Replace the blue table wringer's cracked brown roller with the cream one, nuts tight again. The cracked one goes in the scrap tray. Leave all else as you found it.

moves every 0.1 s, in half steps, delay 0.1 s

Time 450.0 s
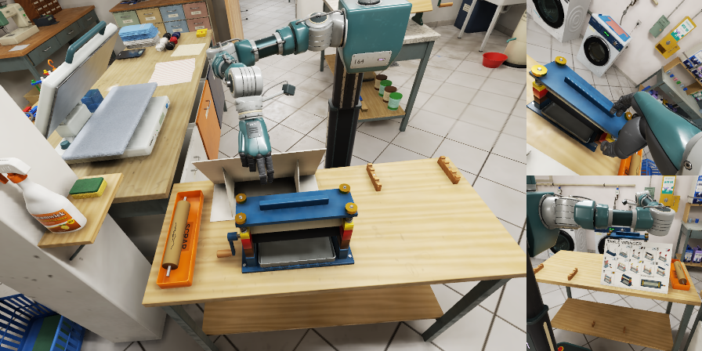C544 R488623378501600500516499401051t515513625i524578625m507581625r490540566l479539560e462588480

R419538466496444501500t500502500m500497500
R446534476498454500500t500505499i499495499m500497499r500500499
R473528489498462500500t500500499i500499500m500499500r500499500e515510466
R494518499498476502500t500501500i500501500r500499500
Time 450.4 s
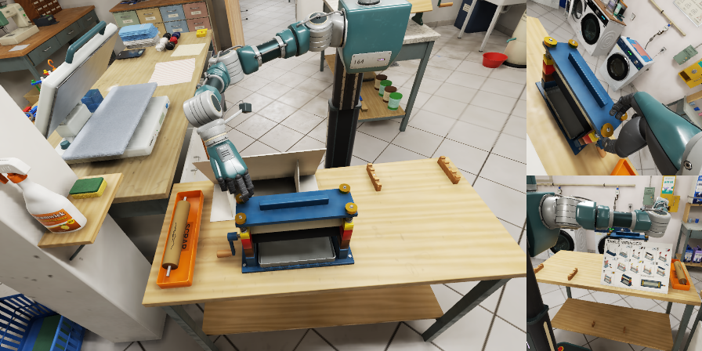C544 R474630371502600498550497413042t515518624i523574625m506576625r490540566l479539560e465592473

Rr500500501
R503498504r500501500
hold
hold
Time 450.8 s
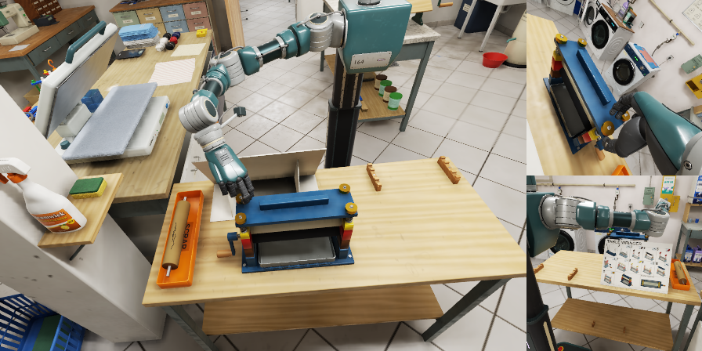C544 R473632371502600498556497417043t515518624i524576625m507576625r490540566l479539560e466592471

Rt500499500
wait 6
R500508500
R500520498t500503500i500497500m500497500
R502526500t500508500i500492500m500491500
